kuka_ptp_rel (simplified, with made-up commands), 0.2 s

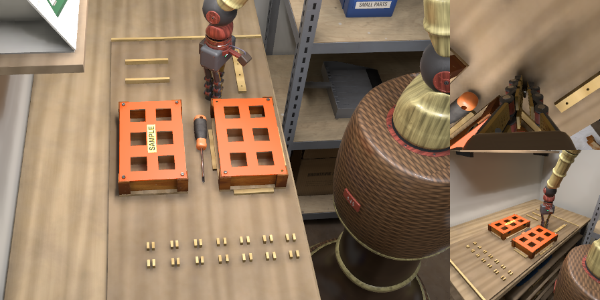R joints 53 19 38 92 0 31 8, 356 -424 32, 0 1 -100, -87 -49 0, 8. Torso joints 299. Base. Camera 978 623 1208, -35 -55 -75, -87 48 5

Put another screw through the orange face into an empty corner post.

PTP_REL {A1 -0.19, A2 -2.48, A3 -0.90, A4 1.24, A5 0.18, A6 1.95, A7 0.29}
GRIP(0.3)
